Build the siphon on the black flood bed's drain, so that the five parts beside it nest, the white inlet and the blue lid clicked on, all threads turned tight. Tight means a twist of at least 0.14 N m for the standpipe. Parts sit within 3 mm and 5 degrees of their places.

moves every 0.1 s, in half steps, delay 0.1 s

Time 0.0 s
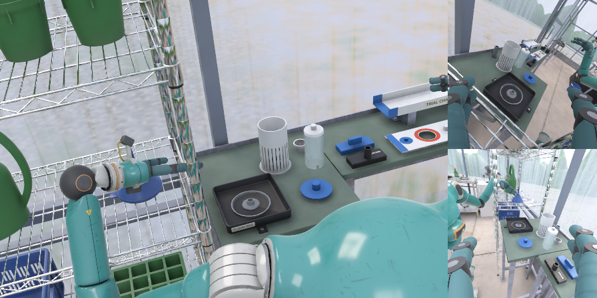C534 R603648494403522508504482598126t500425646i512574647m488574647e667700454 L450663482577532556564460435126t500575645i512426647m488426647e416706409

hold
L496488500496500496500
L490472497491498487500
L482448495483498475500
L472424492476498463500
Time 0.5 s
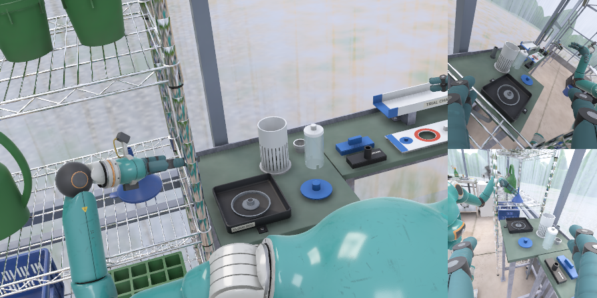C534 R603648494403522508504482598126t500425646i512574647m488574647e667700454 L448657482579528555560449439126t500575645i512426647m488426647e414702410

L467410490472496458500
L467406490472496458500
L472420492478498465500
L478442497484500473500
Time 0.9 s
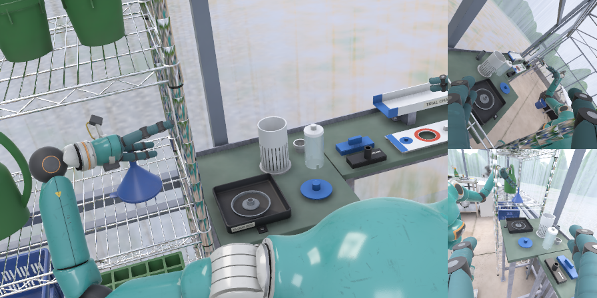C534 R603648494403522508504482598126t500425646i512574647m488574647e667700454 L442638480584514552543423452126t500575645i512426647m488426647e409692411

L486466499491500483500
hold
L498498500500500498500
L500502500
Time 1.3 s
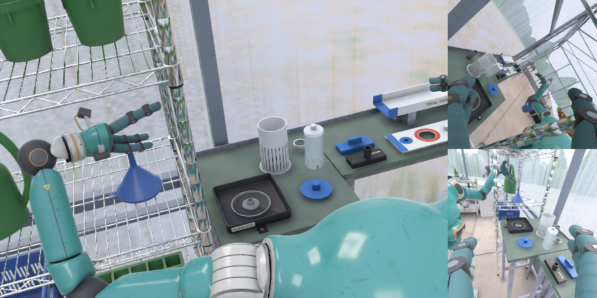C534 R603648494403522508504482598126t500425646i512574647m488574647e667700453 L440633480585510552537418455126t500575645i512426647m488426647e409689412

hold
hold
L500500500 B500500501
B500499508
B500497520
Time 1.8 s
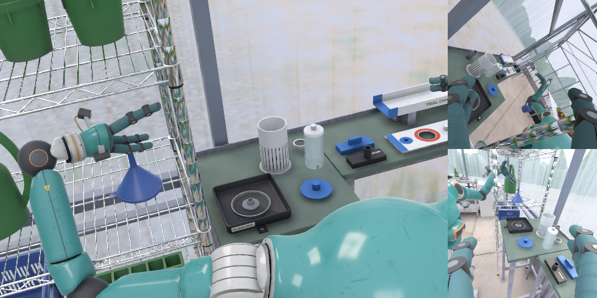C534 R602648494403522508504482598126t500425646i512574647m488574647e667700455 L440633479585510552537418455126t500575645i512426647m488426647e409689411

B500495535
B500493547
B501491558
B501490566
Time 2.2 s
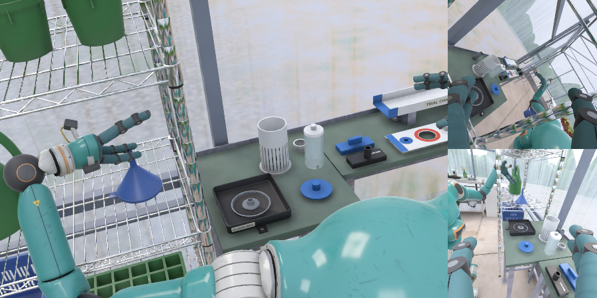C534 R592648500403522497492482598126t500425646i512574647m488574647e660700471 L433633467579510561541418460126t500575645i512426647m488426647e410689393

B501489572
B500489575
B500489575
B501489572
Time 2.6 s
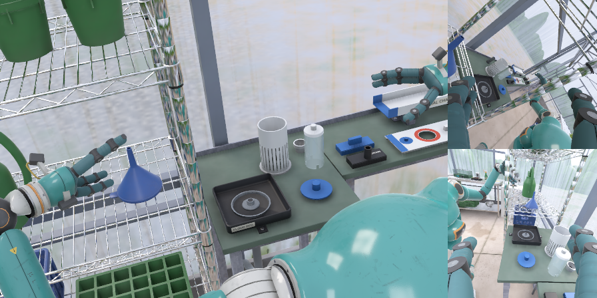C534 R572648509406522475471482594126t500425646i512574647m488574647e644700495 L423633442563510577549418470126t500575645i512426647m488426647e417689364

B501490568
B501491560
B500493550
B500494539
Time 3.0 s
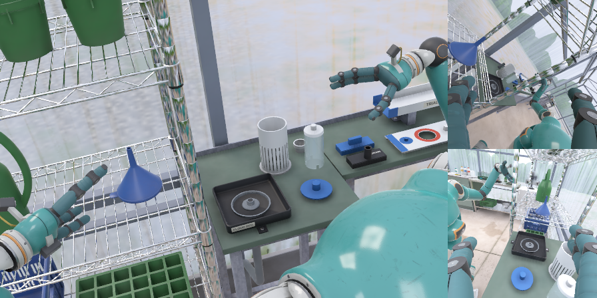C534 R553648513412522458454482587126t500425646i512574647m488574647e627700512 L420633418547510588554418480126t500575645i512426647m488426647e428689342

B500496526
B500498512
hold
hold
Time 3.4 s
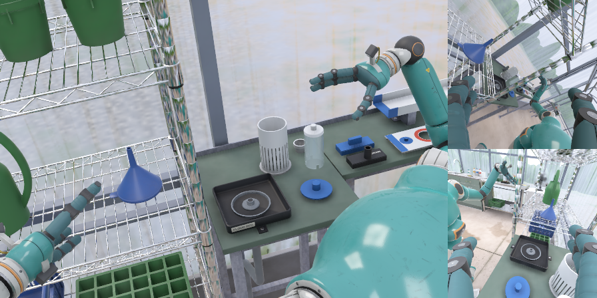C534 R546648513415522452448482583126t500425646i512574647m488574647e622700516 L419633410541510590555418483126t500575645i512426647m488426647e431689336

hold
hold
hold
Re488506503
Re472514506
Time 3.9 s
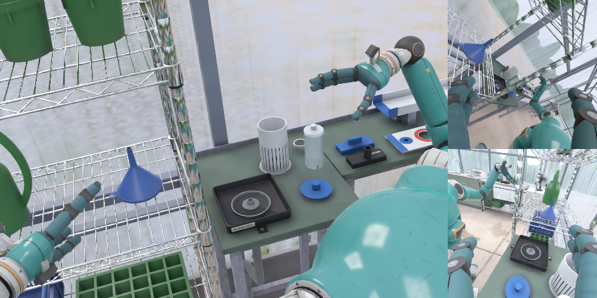C534 R546648513415522452448482584126t500425646i512574647m488574647e622701516 L419633410542510590555418483126t500575645i512426647m488426647e431689337

Re461516510
R498492500t500506500i500494500m500494500e465508512
R500476500t500512500i500488500m500488500
R500452500t500511500i500489500m500489500
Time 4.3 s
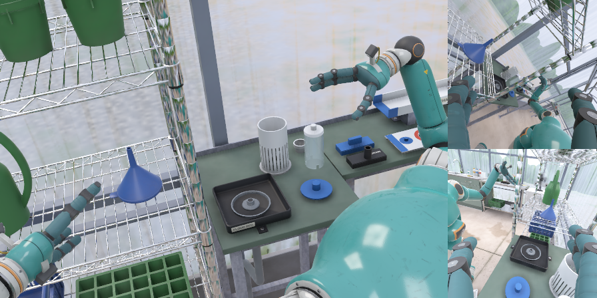C534 R546646513415522452448482584124t500429646i512570647m488570647e615702519 L419633410542510590555418483126t500575645i512426647m488426647e431689337

R500424500t500509499i500490499m500490499
R500404500t500507500i500489500m500489500
R500394500t500506500i500489500m500489500
R500390500t500506500i500488500m500488500
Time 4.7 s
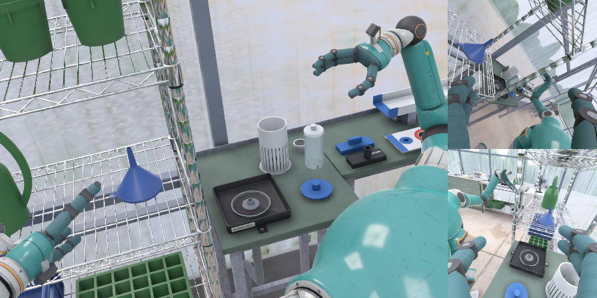C534 R546629513415522452448482584097t500441646i512555647m488555647e615684526 L419633410542510590555418483126t500575645i512426647m488426647e431689337

R500388500t500507500i500489500m500489500
R500388500t500507500i500489500m500489500
R500388498500500500500t500508500i500488500m500488500
R496406504502498496500t500509500i500488500m500488500
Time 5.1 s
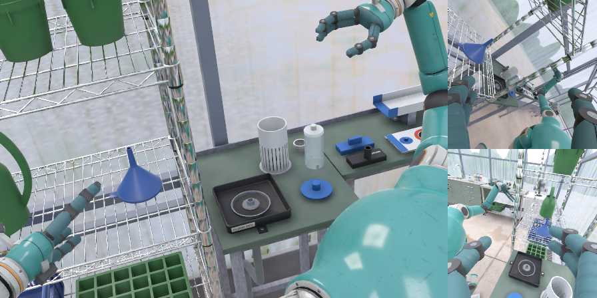C534 R546605513415523452448482583076t500449646i512542647m488542647e617659527 L419633410542510590555418483126t500575645i512426647m488426647e431689337

R485454517509500490500t500509500i500488500m500488500
R476494529513500485500t500509500i500489500m500489500
R472522534513500481500t500509500i500495500m500495500
R468554542515500477500t500512500i500495500m500495500
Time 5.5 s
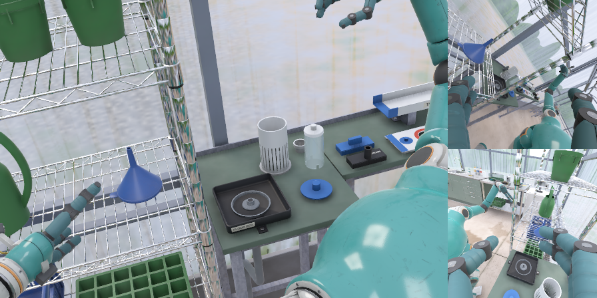C534 R543597517418533454446481582052t500460646i512528647m488528647e619643524 L419633410542510590555418483126t500575645i512426647m488426647e431689337

R461582546518498473500t500512500
R459590548520498471500t500507498i500492498m500492498
R459590548522500471500t500502500i500499500m500499500
R459590548520500471500t500508498i500495499m500495499
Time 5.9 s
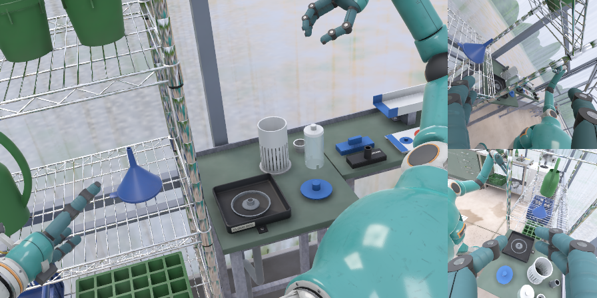C534 R535614528427554458441482579034t500471645i512523646m488523646e611645528 L419633410542510590555418483126t500575645i512426647m488426647e431689337

R461590548520498469500t500519494i500488496m500488496
R461590548520498469500t500501500i500502500m500502500
R459590546520498471500t500495502e463504510
R461590546520498471500e465498508
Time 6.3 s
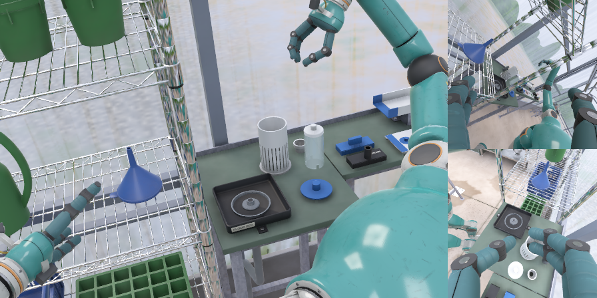C534 R527635538442574467436484576021t500480643i512519645m488519645e602647531 L419633410542510590555418483126t500575645i512426647m488426647e431689337

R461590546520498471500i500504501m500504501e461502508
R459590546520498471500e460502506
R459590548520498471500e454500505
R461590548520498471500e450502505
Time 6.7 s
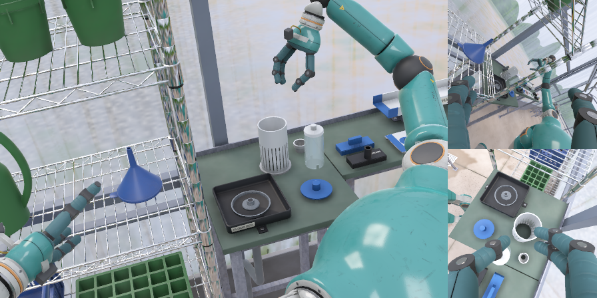C534 R519655549461589477432489572033t500474645i512524646m488524646e593647532 L419633410542510590555418483126t500575645i512426647m488426647e431689337

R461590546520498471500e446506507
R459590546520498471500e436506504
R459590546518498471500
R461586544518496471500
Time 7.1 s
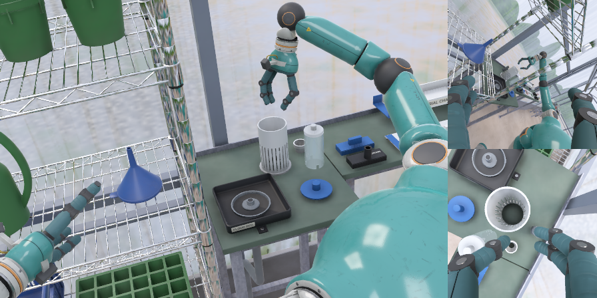C534 R512675560482598489429495570033t500474645i512525646m488525646e579649533 L419633410542510590555418483126t500575645i512426647m488426647e431689337

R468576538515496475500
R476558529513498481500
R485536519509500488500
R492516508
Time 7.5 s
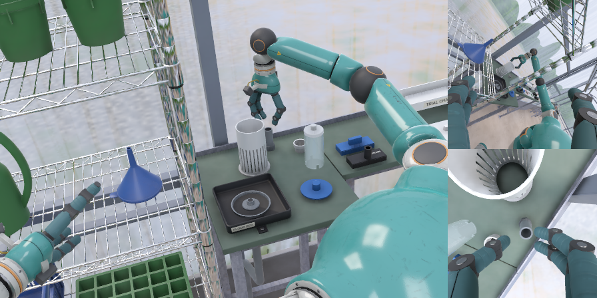C534 R506689567499600499426500568033t500474645i512525646m488525646e567652532 L419633410542510590555418483126t500575645i512426647m488426647e431689337

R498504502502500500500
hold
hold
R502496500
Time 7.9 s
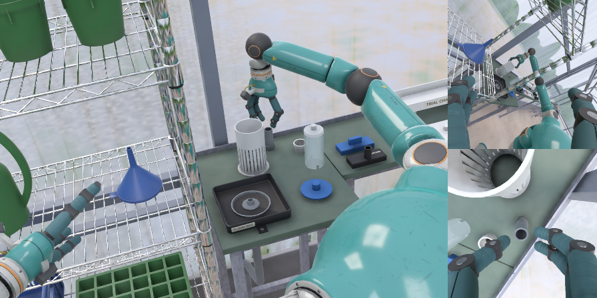C534 R505691568500600500427500568033t500474645i512525646m488525646e567652532 L419633410542510590555418483126t500575645i512426647m488426647e431689337

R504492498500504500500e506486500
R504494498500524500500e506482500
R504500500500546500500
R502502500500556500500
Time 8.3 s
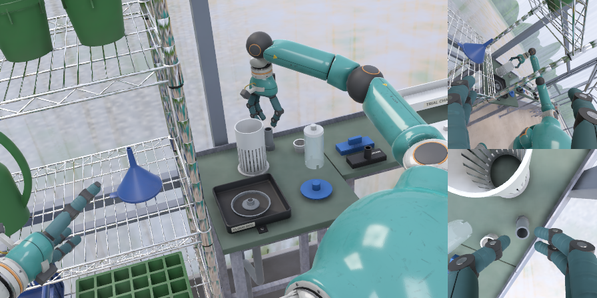C534 R506690568500600500435500576033t500474645i512525646m488525646e568650532 L419633410542510590555418483126t500575645i512426647m488426647e431689337

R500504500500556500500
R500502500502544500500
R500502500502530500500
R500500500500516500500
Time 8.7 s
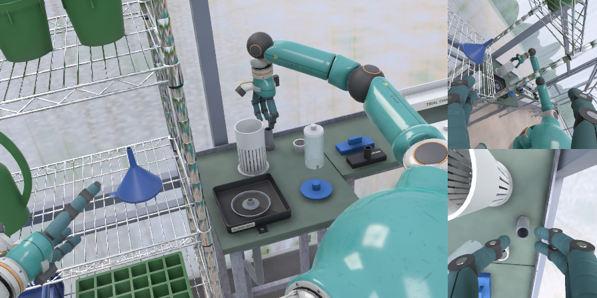C534 R506690568500600500466500594033t500474645i512525646m488525646e569650532 L419633410542510590555418483126t500575645i512426647m488426647e431689337

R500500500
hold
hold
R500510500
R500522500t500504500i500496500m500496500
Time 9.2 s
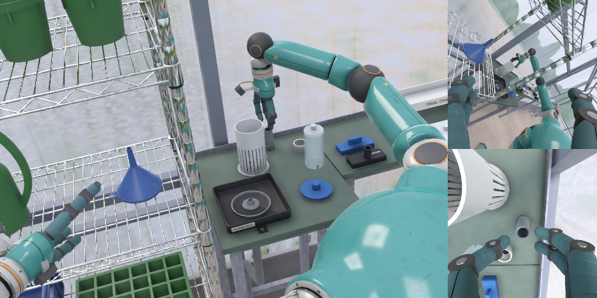C534 R506690568500600500471500596033t500474645i512525646m488525646e569651532 L419633410542510590555418483126t500575645i512426647m488426647e431689337

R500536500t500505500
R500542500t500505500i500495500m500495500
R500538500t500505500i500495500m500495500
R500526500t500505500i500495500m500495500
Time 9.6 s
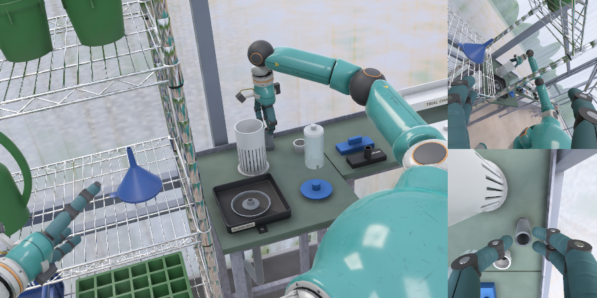C534 R506698568500600500470500596024t500479645i512520646m488520646e570654533 L419633410542510590555418483126t500575645i512426647m488426647e431689337

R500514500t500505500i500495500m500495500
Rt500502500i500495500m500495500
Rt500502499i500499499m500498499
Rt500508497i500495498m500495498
